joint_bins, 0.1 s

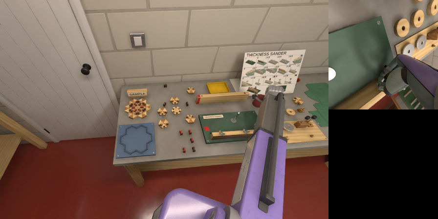R joints 13 81 240 -15 -103 30, 639 -170 46, -73 30 -61, 29 -67 -68, 1, tips 15 33 122, 16 62 122, 7 36 86, -8 31 77, -18 32 69. Torso joints 699. Base. Camera 27 195 831, 57 20 -80, 33 -94 0

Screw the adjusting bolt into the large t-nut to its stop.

117 125 109 98 144 156 0 128 130 128 128 127 128 128 128 128 128 128 128 128 128 128 128 128 128 128
